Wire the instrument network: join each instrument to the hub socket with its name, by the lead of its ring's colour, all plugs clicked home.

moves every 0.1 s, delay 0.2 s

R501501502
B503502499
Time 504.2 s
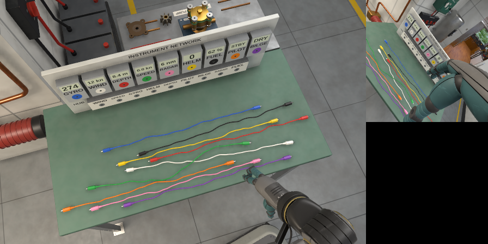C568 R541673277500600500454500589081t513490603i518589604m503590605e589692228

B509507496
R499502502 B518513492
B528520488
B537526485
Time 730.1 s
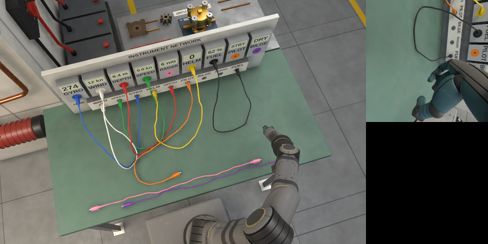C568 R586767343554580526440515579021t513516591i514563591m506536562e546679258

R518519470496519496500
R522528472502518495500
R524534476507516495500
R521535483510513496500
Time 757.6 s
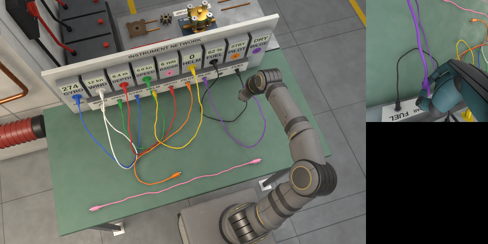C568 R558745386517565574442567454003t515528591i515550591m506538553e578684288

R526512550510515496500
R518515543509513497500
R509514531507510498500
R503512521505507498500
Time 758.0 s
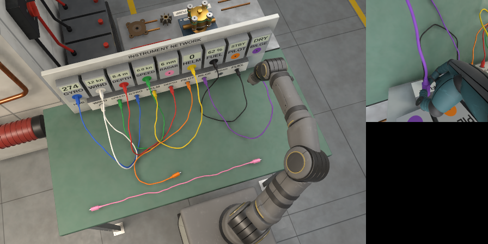C568 R570747403534555576439574473003t515528591i515550591m506538553e577690298

R500508511
Rt500514492i503486491
Rt499509495i502490494m500501499
Rt499507496i502492495
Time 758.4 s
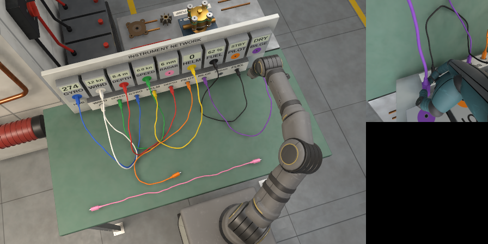C568 R572750410541550576438577482003t515528591i515550591m506538553e575693304

hold
Rt500508496i502491495
R500499503501499500500t501509495i502490494m500499501
R502496508501497501500t501510495
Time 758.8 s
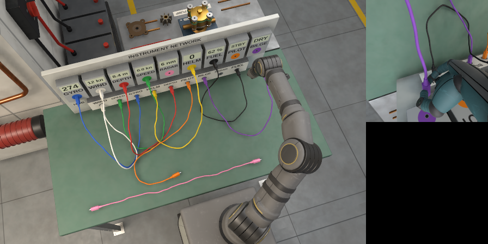C568 R572750410541550576438577482004t514528590i516549591m506539552e575693304

R502494514502496501500t502512495i501488493
R502494518502494501500
R501495518502494501500
R500496517502495501500
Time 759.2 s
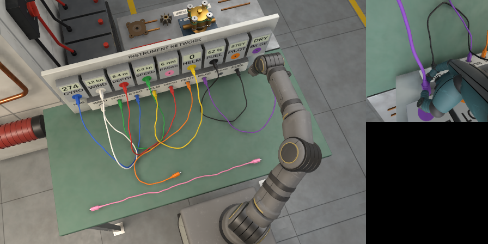C568 R572749413538550578438576482003t513528590i517549591m506538553e576695306

R500498512502497500500t502512494i502489493
R499499507502498500500t502511495i502489494
Ri502490494
Rt502510495
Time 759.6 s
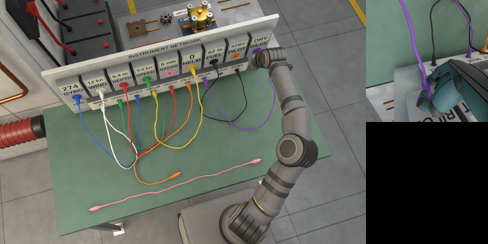C568 R572747419533548581439576480003t514528591i517549592m506538553e576699310

hold
hold
R501501502
R501501503
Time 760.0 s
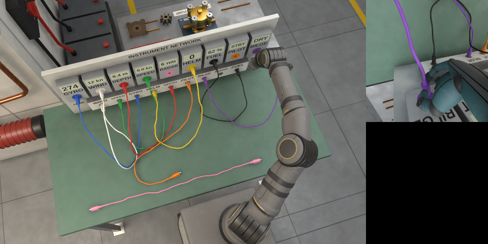C568 R572747419533547582439577480002t514529590i519549592m506538553e576700310

R500501505
R499501506
R498501505t503509496
R498502504
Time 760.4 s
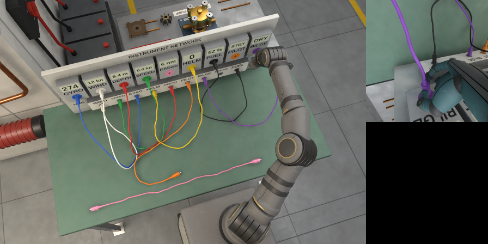C568 R572747420533547582439577480002t514529590i520549592m506538553e576700310

R499501503
Rt503511494i498488492
Rt503514493i499486491
Rt503516491i499484489
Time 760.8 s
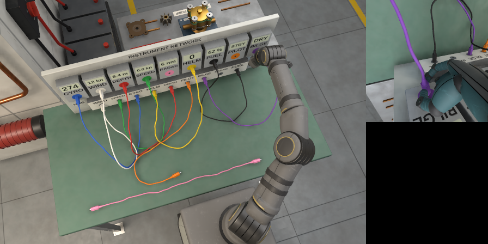C568 R572747421533548582439577480002t515529590i520549591m506538553e575701312

Rt504518490i502483488
R500500501500500500500t504520488i504482487
Ri504481486
Ri504482487
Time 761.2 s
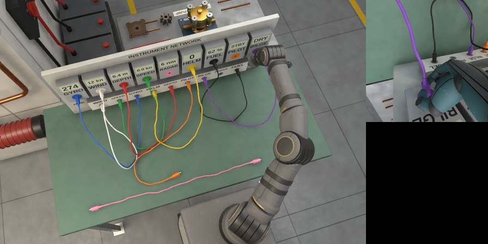C568 R572747421533548582439577480003t515528591i516549591m506538553e575702312

R501499502t504524483i506479483
R500497505t504525482i506478482
R499497507
R498498509
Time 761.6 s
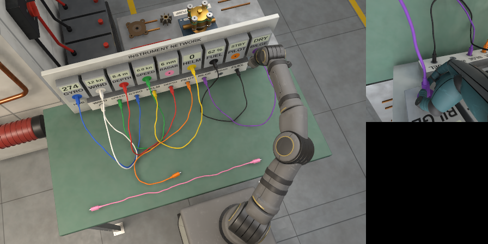C568 R572747421533548581439576479003t516528591i515549591m506538553e575702312

R499499509
R500498509
R501496510t499522484i506477481
R500497510t498521486
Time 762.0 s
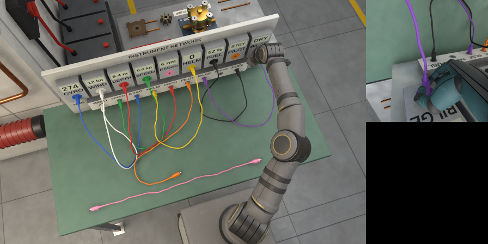C568 R571747423533548581439576479000t521531590i515550592m506538553e574703314

R500497509
Rt497520485i506475481
hold
R499498507
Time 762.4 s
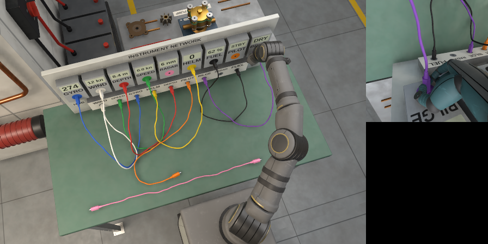C568 R571747424533549581439576479000t521533589i515552592m506538553e573705316

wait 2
R500498505499498499500
R501497504496496499500
R501497503495495499500
R501497502496496499500
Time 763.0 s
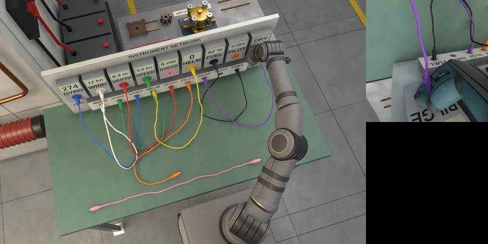C568 R571747424532550581440576477000t521533589i515552592m506538553e572705316

R501497503498498499500
R501497504
R500498505
R499498505
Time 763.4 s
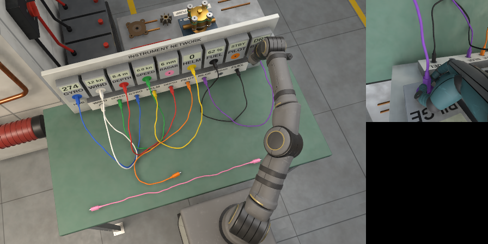C568 R571747424529553580442576470000t521534589i515552592m506538553e570708318

R500498505
R500497506
R500497507
hold
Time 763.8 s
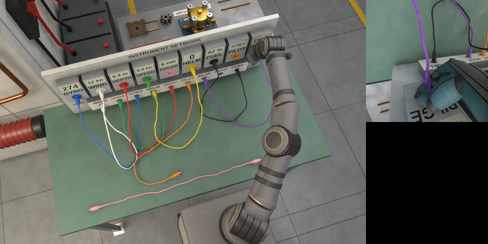C568 R571747424529554579442576470000t521534588i515552592m506538553e569709319

R499498506
R498499506
R499498506
R500497506
hold
R500496507
R500497506
